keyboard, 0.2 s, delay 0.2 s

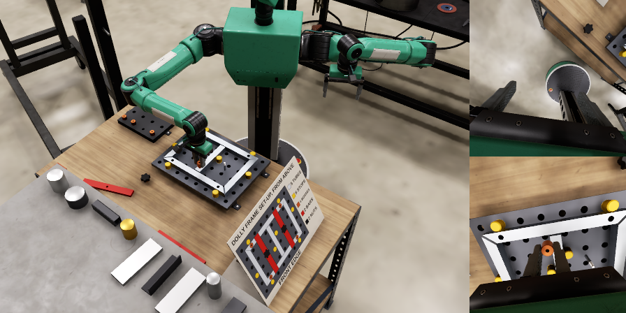R -172 1289 1159, 0 100 0, -80 0 60, 21. L 372 1080 1301, 0 100 0, -99 0 16, 110. Base. Camera 1411, -2 74 68, 100 3 0

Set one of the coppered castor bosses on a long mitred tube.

R> d25 f6 s27 x21
